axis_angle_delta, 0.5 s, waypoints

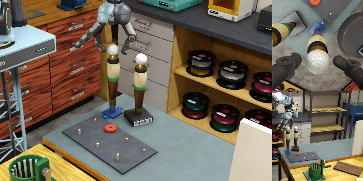R 594 148 1163, -1 0 -100, -84 -54 1, 54, tips 0 -40 176, 30 125 157, 0 38 178, -30 122 159. Base. Camera 1508 -875 1760, -54 69 -49, 77 63 4

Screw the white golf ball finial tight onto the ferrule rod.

position: -0.1 0.1 0.0; rotation: 0.00 -0.01 1.00 4.8; gripper: 5.3; thumb: 0.0 0.2 0.0; index: 0.0 -0.1 0.0; middle: 0.0 -0.2 0.0; ring: 0.0 0.3 -0.3
base: 0.0 0.0 0.0
